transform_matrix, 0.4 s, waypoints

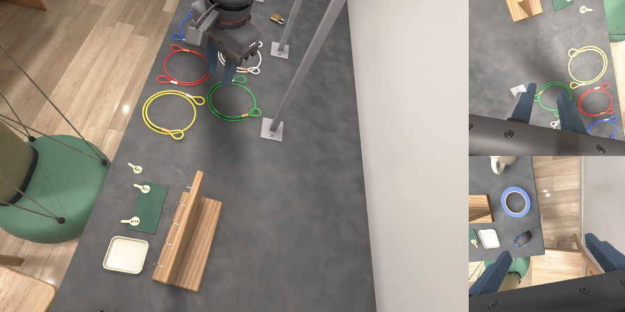R 611 -644 313, 0 0 -100, 0 -100 0, 110. L 728 -60 318, 1 1 -100, -75 66 0, 33. Camera 715 -434 694, 11 46 -88, 99 4 15
right matrix: 1.000 0.001 -0.001 0.611 0.001 -1.000 0.002 -0.644 -0.001 -0.002 -1.000 0.313; gripper: 0.110
left matrix: -0.657 -0.754 0.005 0.728 -0.754 0.657 0.008 -0.060 -0.009 0.001 -1.000 0.318; gripper: 0.033

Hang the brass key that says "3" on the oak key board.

right matrix: 1.000 0.001 0.000 0.611 0.001 -1.000 0.001 -0.644 0.000 -0.001 -1.000 0.313
left matrix: -0.173 -0.985 -0.002 0.650 -0.985 0.173 0.005 -0.092 -0.004 0.003 -1.000 0.259
